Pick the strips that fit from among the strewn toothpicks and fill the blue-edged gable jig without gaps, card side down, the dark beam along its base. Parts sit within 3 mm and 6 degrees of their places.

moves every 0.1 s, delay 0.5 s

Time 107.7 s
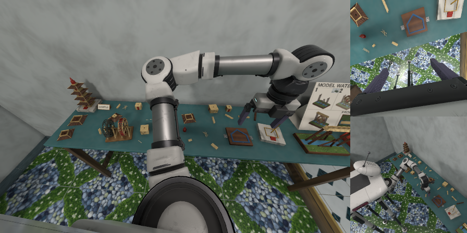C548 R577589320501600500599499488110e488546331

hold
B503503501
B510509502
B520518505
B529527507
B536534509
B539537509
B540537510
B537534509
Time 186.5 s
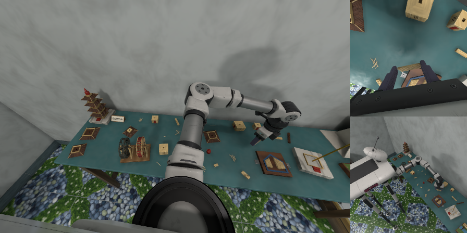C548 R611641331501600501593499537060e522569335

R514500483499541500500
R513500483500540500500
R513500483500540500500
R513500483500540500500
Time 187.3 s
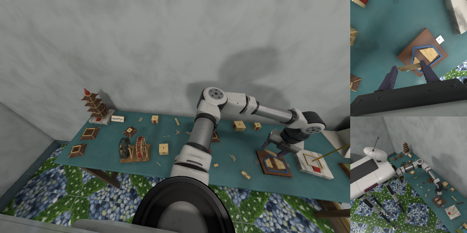C548 R623642316501600500569499427060e534572332

R503521496500525500500
R501517498500517499500
R500510499500509499500
R500504501
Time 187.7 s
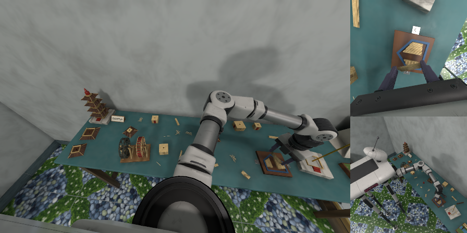C548 R627645310500600499517499402060e540575329

hold
R500500500
hold
hold
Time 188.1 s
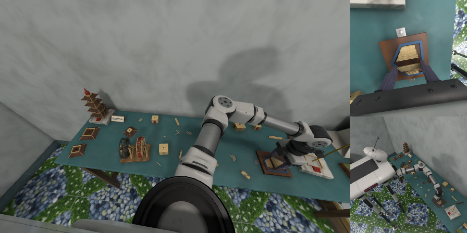C548 R628652309501600499490499401060e541579329

hold
R500501500500501500500
R501503500500502501500
R501505500
R500506500
R499505500
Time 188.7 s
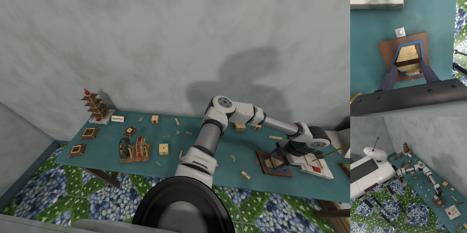C548 R628652309501600499490499401060e541579329

R499504500
R499502500
R499501500
R499500500
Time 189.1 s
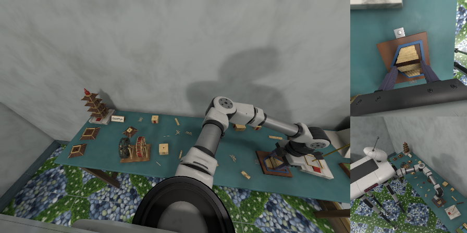C548 R628654309500600499488499401060e542580328

R499500500
hold
hold
R500500500500500500514
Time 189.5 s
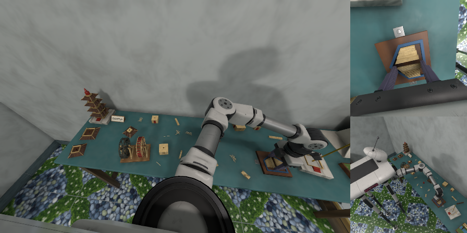C548 R628655309500600499488499401060e541580329

R500500500500500500513
hold
hold
hold
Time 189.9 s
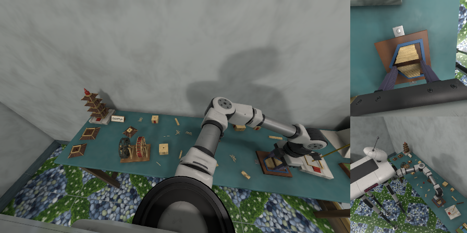C548 R628655309500600499488499401060e541580329

hold
hold
hold
R499491500500493500505
R498481502500485500500
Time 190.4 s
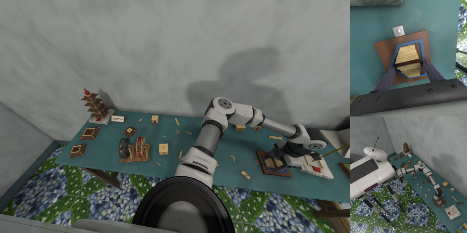C548 R628655309500600499488499401073e541580329

R491474506500476501500
R482473510500469501500
R471478517500464501500
R462486523500461501500
R454494527499460501500
R449498530499460501500
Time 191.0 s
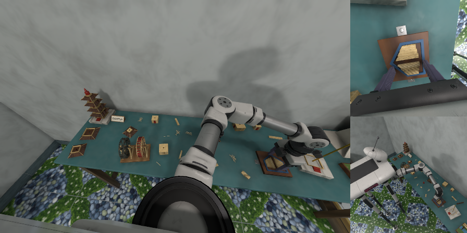C548 R627650310500600499503499400073e539576330

R447500531499460501500
R447500531499460501500
R448500531499460501500
R447500531499460501500e447499498
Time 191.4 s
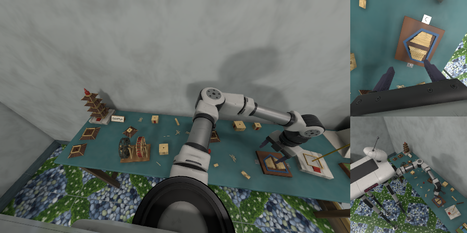C548 R614642317499600499554499416078e523571335

R447500530499461501500
R448500530499461501500
R448500531499460500500
R448500531499460500500
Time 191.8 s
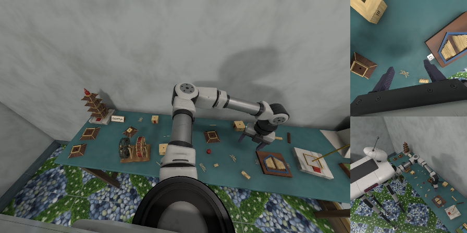C548 R591641331500600497592498460078e499569337

R447500531499460500500
R447500531499461500500
R447500531500461500500
R448500531500460500500
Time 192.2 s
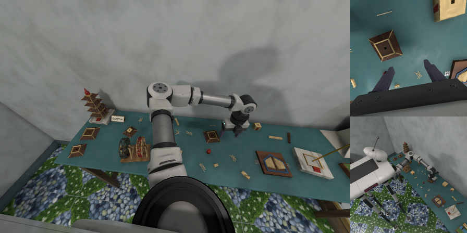C548 R569642344502600495598499518078e477568334

R448500530500460499500
R448501530500460499500
R447501531500461500500
R448501531500461500500
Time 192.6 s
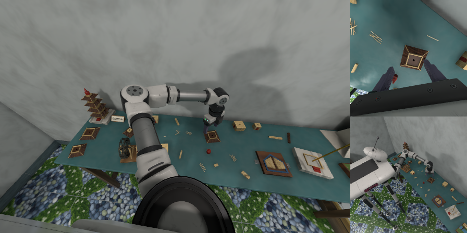C548 R546642357505600496572499569078e458566326

R452505528500464500500
R458510524500469500500
R472515516500479500500
R487515509500489500500
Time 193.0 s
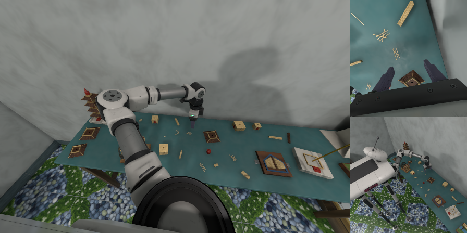C548 R524642370508600499521499598078e446565318

R496511503
R499504501501499501500
hold
R500500500
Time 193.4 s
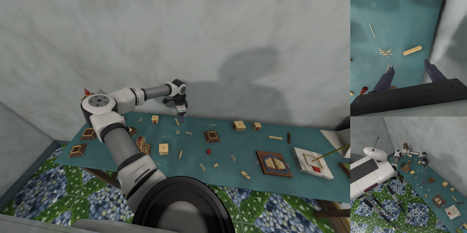C548 R504644381508600503472500596078e441567313

hold
R500500500
hold
hold
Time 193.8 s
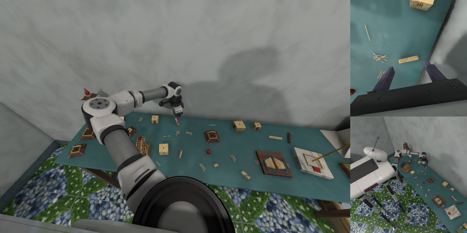C548 R502648382507600504466499594078e441568314

R500506500
R500513501
R500519501
R500520501
R501517500
R501512500
R500507500
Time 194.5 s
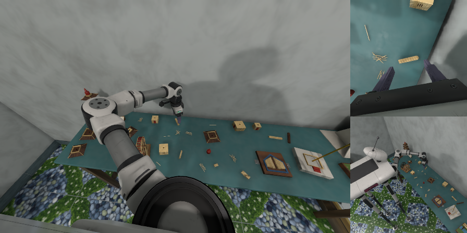C548 R502650382507600504466499594078e441569314

R499503500
R500501500
hold
hold
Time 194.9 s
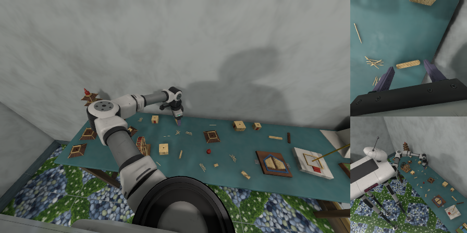C548 R502657383507600504466499594078e442573315

hold
R500500500500500500485
hold
hold
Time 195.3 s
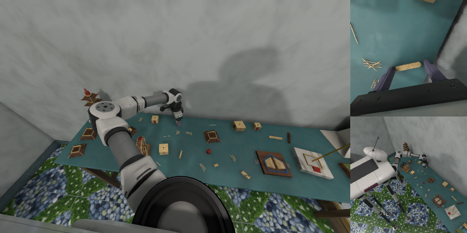C548 R502659383507600504466499594078e442574315

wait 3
R500500500500500500496
hold
hold
R500488500
R503475498
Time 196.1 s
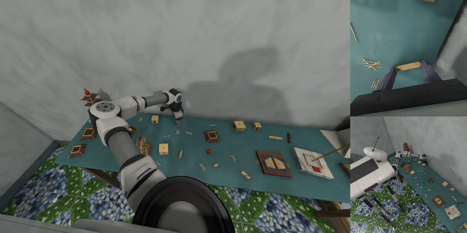C548 R502659383507600504466499594065e442574315

R514464492500501500500
R527461484500503500500
R541471476500504500500
R552485470499505500500
R557495467499506500500
R559499467500506500500
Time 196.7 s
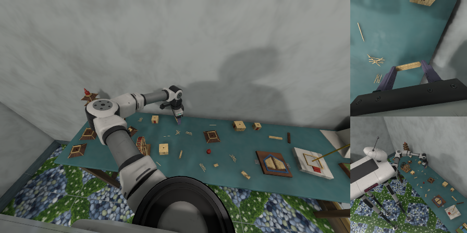C548 R505650381508600504466499594065e441569314

R558500467500506499500
R558500466500506499500
R558500466500505500500
R558500467500505500500
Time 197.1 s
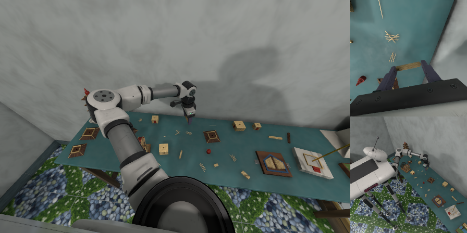C548 R525641370507600503473499596065e448562318

R558500467500506500500
R558500467500506499500
R558500467500506499500
R558500467500506500500
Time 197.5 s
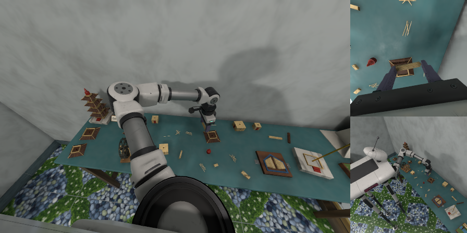C548 R550641355508600503481499598065e462561327

R558500466500506500500
R558500466500505500500
R558500467500505499500
R558501467500506499500
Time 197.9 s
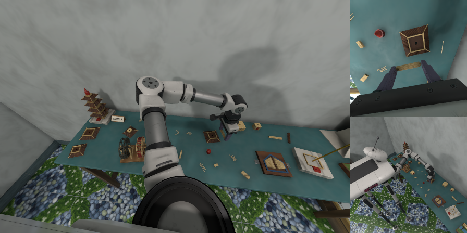C548 R575641341508600502490499599065e482562334

R558501467500506499500
R557503467500506500500
R551511470500505500500
R542520475500504499500
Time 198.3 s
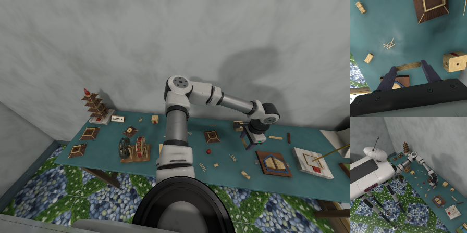C548 R600641327508600501498499600065e507563336

R526523485
R511521494500501499500
R503513500
R500506501
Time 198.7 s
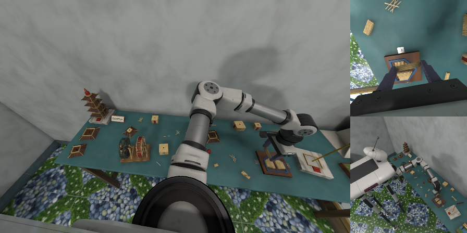C548 R624644313508600500506499600065e532567332

hold
hold
hold
hold
